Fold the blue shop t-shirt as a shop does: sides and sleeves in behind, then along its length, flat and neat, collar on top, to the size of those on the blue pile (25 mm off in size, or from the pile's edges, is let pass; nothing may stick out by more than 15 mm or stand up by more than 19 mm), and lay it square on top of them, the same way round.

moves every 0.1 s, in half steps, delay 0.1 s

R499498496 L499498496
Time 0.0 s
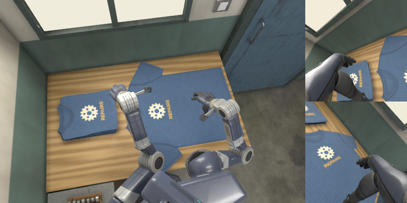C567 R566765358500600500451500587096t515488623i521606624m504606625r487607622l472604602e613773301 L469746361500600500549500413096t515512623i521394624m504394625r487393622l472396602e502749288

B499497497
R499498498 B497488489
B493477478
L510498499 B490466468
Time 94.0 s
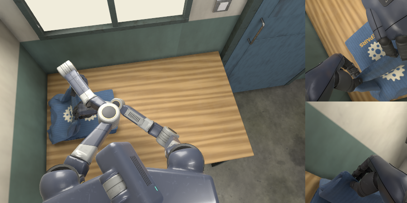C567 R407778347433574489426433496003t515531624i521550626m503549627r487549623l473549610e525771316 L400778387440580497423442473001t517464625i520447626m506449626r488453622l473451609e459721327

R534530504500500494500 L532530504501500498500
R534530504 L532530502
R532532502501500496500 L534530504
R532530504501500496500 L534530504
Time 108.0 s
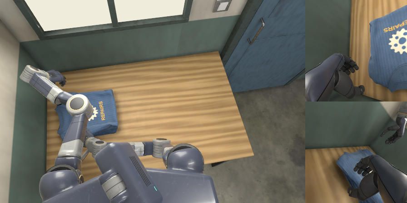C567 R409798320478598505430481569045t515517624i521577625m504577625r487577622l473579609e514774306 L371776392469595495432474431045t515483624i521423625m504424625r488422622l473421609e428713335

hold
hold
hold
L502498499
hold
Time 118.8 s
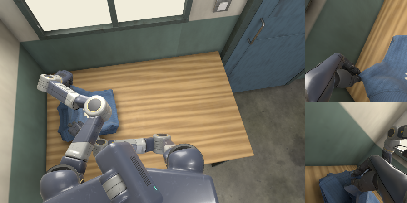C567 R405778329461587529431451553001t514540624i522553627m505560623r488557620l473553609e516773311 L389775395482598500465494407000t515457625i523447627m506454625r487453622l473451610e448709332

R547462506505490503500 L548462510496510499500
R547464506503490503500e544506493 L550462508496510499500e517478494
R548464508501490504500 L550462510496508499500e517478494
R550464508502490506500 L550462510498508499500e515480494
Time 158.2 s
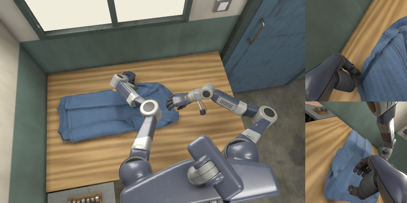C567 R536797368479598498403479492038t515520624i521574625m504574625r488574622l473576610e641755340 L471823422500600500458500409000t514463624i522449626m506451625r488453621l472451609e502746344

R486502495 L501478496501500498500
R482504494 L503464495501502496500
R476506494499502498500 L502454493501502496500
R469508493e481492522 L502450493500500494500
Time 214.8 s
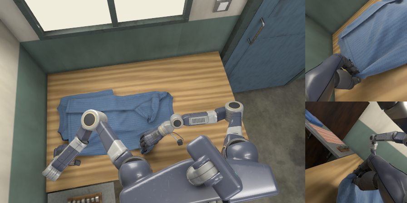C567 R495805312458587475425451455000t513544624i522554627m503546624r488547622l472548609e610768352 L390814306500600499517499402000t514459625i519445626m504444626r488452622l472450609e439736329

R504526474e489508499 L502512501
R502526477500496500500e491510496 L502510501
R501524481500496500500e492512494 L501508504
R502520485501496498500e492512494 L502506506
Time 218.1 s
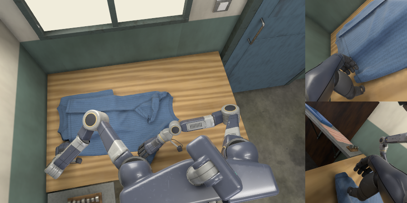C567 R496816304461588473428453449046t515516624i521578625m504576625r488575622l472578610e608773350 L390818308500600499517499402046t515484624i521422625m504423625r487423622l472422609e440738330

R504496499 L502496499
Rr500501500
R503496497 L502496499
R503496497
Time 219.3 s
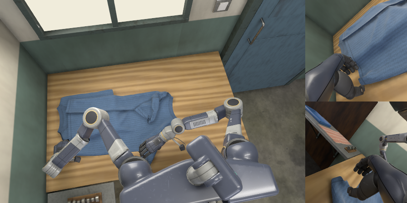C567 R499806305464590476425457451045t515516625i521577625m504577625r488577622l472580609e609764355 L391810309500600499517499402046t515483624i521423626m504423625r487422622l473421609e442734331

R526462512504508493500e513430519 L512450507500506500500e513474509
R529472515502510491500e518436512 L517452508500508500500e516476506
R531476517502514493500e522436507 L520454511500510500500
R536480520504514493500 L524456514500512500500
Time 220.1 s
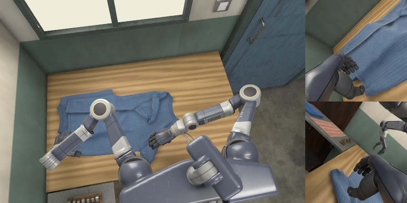C567 R513795315472595487412469464045t515516625i521577625m504577625r488577622l472580609e619735359 L399790316500600499504499400046t515483624i521423626m504423625r487422622l473421609e451723336

R553488536504514491500e560474468 L546464527500512500500e546446511
R556488539502512491500e562480461 L551466530500512500500e552450511
R558490541502512491500e565486456 L554468533500512500500e559466514
R562492546504514491500 L559472536500512500500
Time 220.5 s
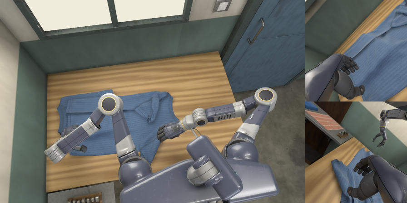C567 R527792325478597492406477474045t515516625i521577625m504577625r488577622l472580609e636728349 L411782323500600500493499400046t515483624i521423626m504423625r487422622l473421609e464712340

R562492548504514491500 L561478538500510500500
R559494545504512491500 L559482536500510500500
R554498542502510493500e544498454 L554486532499510498500e561486505
R544498536502508493500 L544490526499508498500
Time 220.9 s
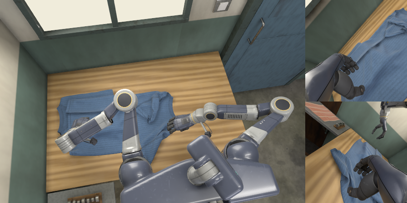C567 R539791335483598496403483482045t515516625i521577625m504577625r488577622l472580609e646727340 L423778331499600499486499401046t515483624i521423626m504423625r487422622l473421609e476710342

R534498528503508495500 L535492522502506499500
R523500519 L522496515
R515500511499502498500 L515498509500502500500
hold
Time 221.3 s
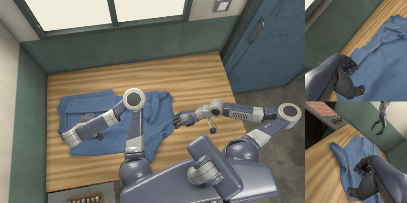C567 R546791341485599498402485486045t515516625i521577625m504577625r488577622l472580609e652728333 L430777335500600500483500402046t515483624i521423626m504423625r487422622l473421609e485708342

hold
hold
hold
hold
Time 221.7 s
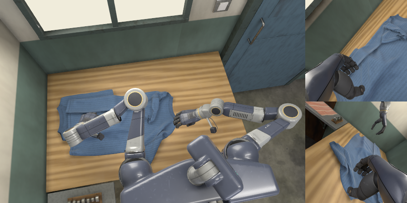C567 R546791341486599498402486486045t515516625i521577625m504577625r488577622l472580609e652728332 L430777336500600499482499402046t515483624i521423626m504423625r487422622l473421609e487708342

L499500498
R498500499 L498500499
hold
hold
hold
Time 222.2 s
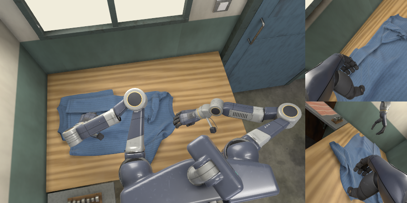C567 R546791341486599498402486486045t515516625i521577625m504577625r488577622l472580609e652728333 L430777336500600499482499402046t515483624i521423626m504423625r487422622l473421609e486708343

B500496500
B500483500
B499468500
B499459500
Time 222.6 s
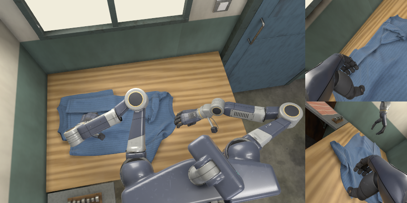C567 R549791342487599498402487486045t515516625i521577625m504577625r488577622l472580609e655728333 L433778336501600499482500402046t515483624i521423626m504423625r487422622l473421609e489708343

B499459499
R503498497 L503498497 B500469499
B500485500
R484498496501500498500
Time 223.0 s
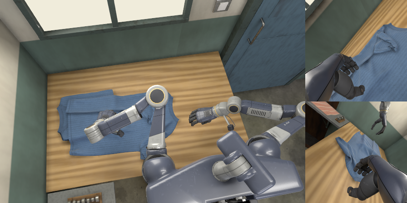C567 R568791344485599498402485487045t515516625i521577625m504577625r488577622l472580609e672728335 L452776339499600499482499402046t515483624i521423626m504423625r487422622l473421609e506708346

hold
B500500500
B500497500
B500495500
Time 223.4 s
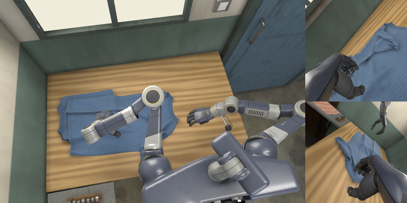C567 R566791344486599498402486486045t515516625i521577625m504577625r488577622l472580609e672727336 L449777339500600499482499402046t515483624i521423626m504423625r487422622l473421609e506708346

B500494500
B500494500
B500494500
B500493500
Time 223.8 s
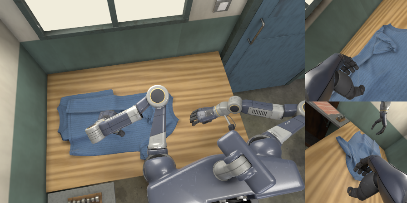C567 R569791345486599498402486486045t515516625i521577625m504577625r488577622l472580609e675727336 L453777340500600499482499402046t515483624i521423626m504423625r487422622l473421609e509708346

B500492500
B500491500
B500491500
B500491500
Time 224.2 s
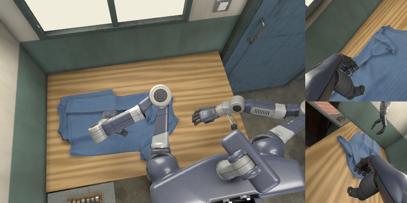C567 R572791345486599498402486486045t515516625i521577625m504577625r488577622l472580609e678727337 L456777340500600499482499402046t515483624i521423626m504423625r487422622l473421609e512708347

B499490500
B499490500
B500490500
B500489499
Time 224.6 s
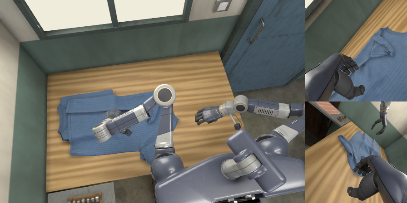C567 R576791346486599498402486486045t515516625i521577625m504577625r488577622l472580609e682727337 L460777340500600499482499402046t515483624i521423626m504423625r487422622l473421609e516708347

B500489499
B500490500
B500490500
B500489500
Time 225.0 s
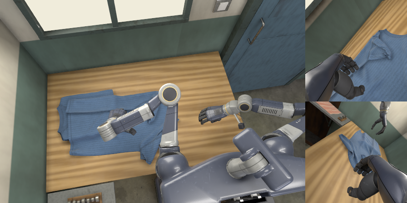C567 R581791347486599498402486486045t515516625i521577625m504577625r488577622l472580609e687727338 L465777342500600499482499402046t515483624i521423626m504423625r487422622l473421609e521708348

B500490500
B500490500
B500490500
B500491500
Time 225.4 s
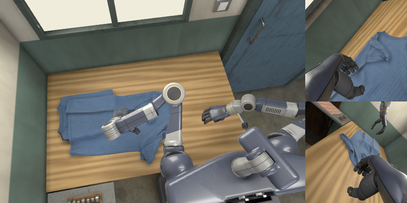C567 R586791347486599498402486487045t515516625i521577625m504577625r488577622l472580609e691727338 L470777342500600499482499402046t515483624i521423626m504423625r487422622l473421609e525708349

B500492500
B500492500
B499493500
B499494500
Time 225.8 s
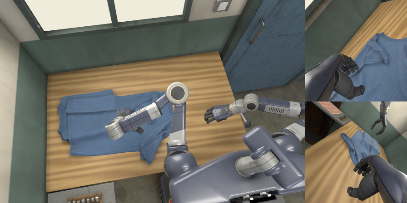C567 R589791348486599498402486486045t515516625i521577625m504577625r488577622l472580609e695727339 L473777343500600499482499402046t515483624i521423626m504423625r487422622l473421609e529708350

B500495500
B500495500
B500496500
B500497500
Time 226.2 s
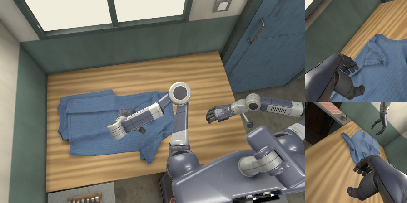C567 R592791348486599498402486486045t515516625i521577625m504577625r488577622l472580609e698727339 L476777343500600499482499402046t515483624i521423626m504423625r487422622l473421609e532708350

B500498500
hold
hold
hold
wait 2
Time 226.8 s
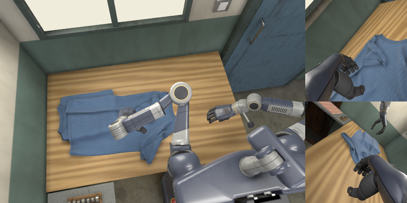C567 R592791348486599498402486486045t515516625i521577625m504577625r488577622l472580609e698727340 L476777343500600499482499402046t515483624i521423626m504423625r487422622l473421609e532708350

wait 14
L499498496
L495498495498496501500
L490498492494494502500e503516505
L487498489492492502500e504522507
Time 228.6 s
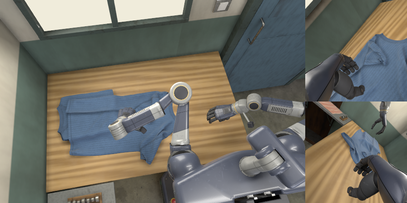C567 R592791348486599498402486486045t515516625i521577625m504577625r488577622l472580609e698727340 L475777342499600497484497401046t515483624i521423626m504423625r487422622l473421609e532710350

L484496488492488502500e502522506
L480494487490486503500e502528508
L477492483488484503500e504530509
L477490481487480505500e504536507
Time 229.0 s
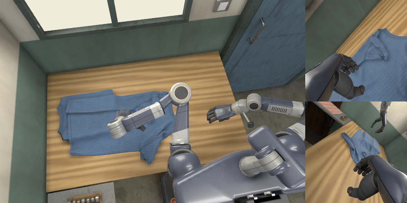C567 R592791348486599498402486486045t515516625i521577625m504577625r488577622l472580609e698727340 L471776340498600491493491401046t515483624i521423626m504423625r487422622l473421609e533714351

L475488482486478508500e508542508
L473484484484476508500e508550508
L471480485484474510500e506554507
L472478487483472513500e503560503
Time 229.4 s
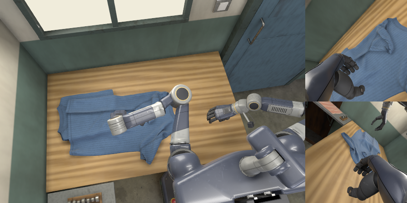C567 R592791348486599498402486486045t515516625i521577625m504577625r488577622l472580609e698727340 L465773336495598478511479403046t515483624i521423626m504423625r487422622l473421609e533723353

L473474491483472515500e507564502
L476472496484472517500e506564498
L480468501486470518500e503570495
L484466508487470522500e504576491
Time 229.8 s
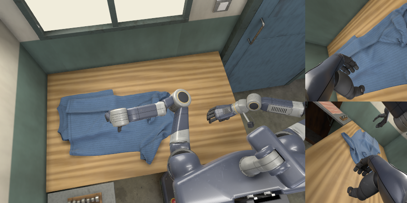C567 R592791348486599498402486486045t515516625i521577625m504577625r488577622l472580609e698727340 L460767334491593465535470411046t515483624i521423626m504423625r487422622l473421609e534736354

L488468516488472526500e505578486
L496468524489472528500e508582481
L502470532491474529500e504580476
L511474543496476532500e503580470
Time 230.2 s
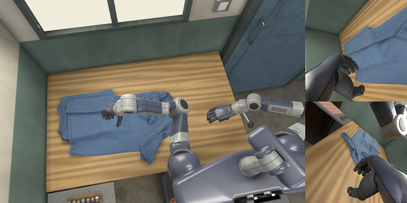C567 R592791348486599498402486487045t515516625i521577625m504577625r488577622l472580609e698727339 L457758339480586452562473426046t515483624i521423626m504423625r487422622l473421609e535757349

L521482550498480533500e503582464
L531490556499484535500e502580458
L541500562501488535500e500578452
L552514567505492534500e499576447
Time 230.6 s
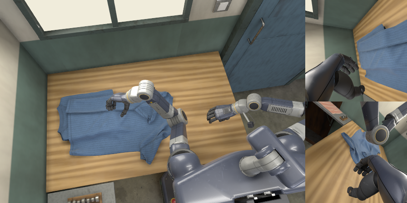C567 R592791348486599498402486487045t515516625i521577625m504577625r488577622l472580609e698727339 L462755350466579448575489434046t515483624i521423626m504423625r487422622l473421609e536771343

L563528568507496535500e499572440
L573540568509504533500e497568435
L579552573508520531500e493564432
L584564586502546524500e486558429
